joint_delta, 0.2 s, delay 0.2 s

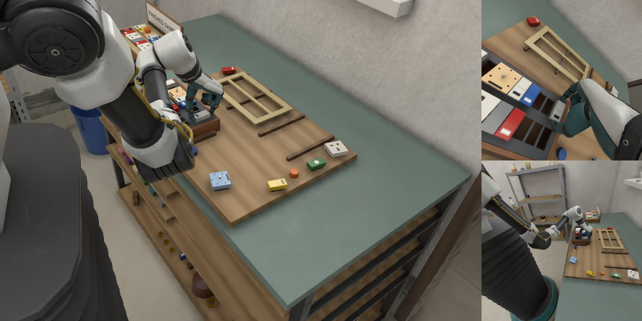R joints 13 19 84 -8 -88 68, 445 -434 85, -6 13 -99, 32 -94 -15, 32, tips 15 14 124, 15 78 125, 6 45 63, -10 42 56, -22 42 51. Torso joints 438. Base. Camera -459 -249 743, 70 -24 -67, -28 -96 4

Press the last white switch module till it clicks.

R499506514478502501499t500501500i500500500m500498511r500498506l500499506 B500500500
